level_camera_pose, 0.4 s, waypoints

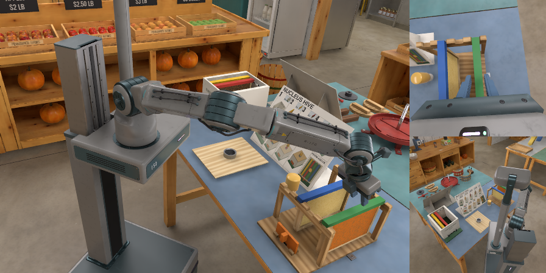R 500 684 764, 37 91 20, 46 1 -89, 30. Base. Camera 1668, 3 54 84, 100 -5 0
R625671441537591520546501411030 B500500500

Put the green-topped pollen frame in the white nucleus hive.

R625685441537591520546501411042
